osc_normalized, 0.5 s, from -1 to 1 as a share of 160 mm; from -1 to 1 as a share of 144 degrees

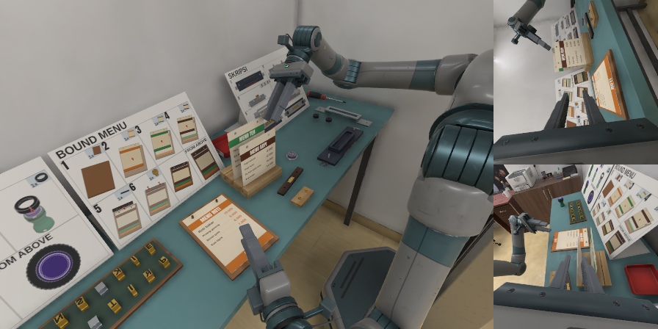R 526 184 1076, -3 74 -67, 93 -22 -29, 28. L 372 493 958, 87 -50 -5, -4 2 -100, 35. Base. Camera 124 747 1454, 53 -57 -63, -77 -64 -5

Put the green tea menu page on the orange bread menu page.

[0.203, -0.246, -0.121, 0.012, -0.083, 0.024, 0.56, 0.174, -0.216, 0.550, -0.021, -0.185, -0.041, 0.46, 0.000, 0.000, 0.000]
